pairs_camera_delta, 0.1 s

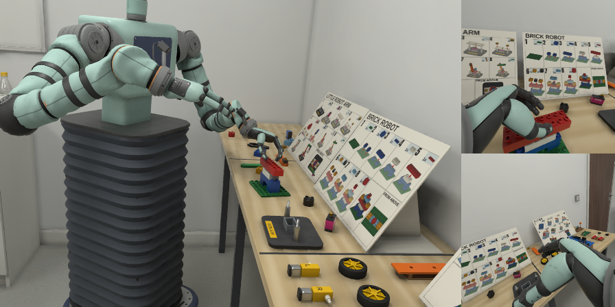R -36 -103 898, 57 39 72, 69 24 -68, 81, tips 13 -10 103, 18 89 104, 3 89 106. L 129 10 1270, 15 86 -49, -96 1 -27, 27, tips 13 -19 105, 18 -59 105, 3 -58 105. Base. Camera 464, 7 -96 -28

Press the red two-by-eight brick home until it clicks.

R: position x=+0 y=+0 z=+0 thumb thumb_x=+0 thumb_y=+0 thumb_z=+0 index index_x=+0 index_y=+0 index_z=+0 middle middle_x=+0 middle_y=+0 middle_z=+0 | L: position x=+0 y=+0 z=+0 grip=-8 thumb thumb_x=+0 thumb_y=-5 thumb_z=+0 index index_x=+0 index_y=+5 index_z=+0 middle middle_x=+0 middle_y=+5 middle_z=+0 | base forward=+0 left=+0 turn_left=+0.0
